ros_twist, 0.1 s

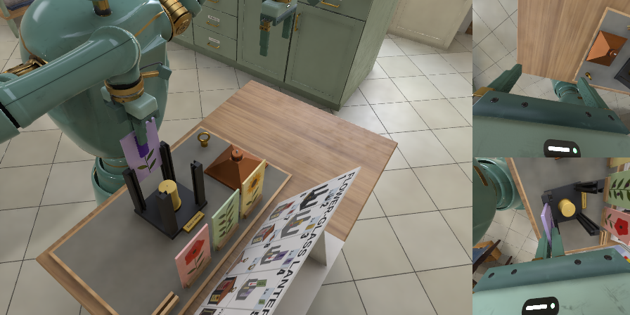R 378 -167 235, 1 -1 -100, 100 -2 1, 5. L 446 293 284, 0 0 -100, 0 -100 0, 110. Base. Camera 837 -471 743, -37 56 -74, 82 57 2

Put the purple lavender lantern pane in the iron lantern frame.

right_twist: {linear: {x: 0.002, y: -0.001, z: -0.174}, angular: {x: 0.00, y: 0.00, z: 0.00}}
right_gripper: {position: 0.000}
left_twist: {linear: {x: 0.000, y: 0.000, z: 0.000}, angular: {x: 0.00, y: 0.00, z: 0.00}}
left_gripper: {position: 0.110}
cmd_vel: {linear: {x: 0.000, y: 0.000}, angular: {z: 0.00}}
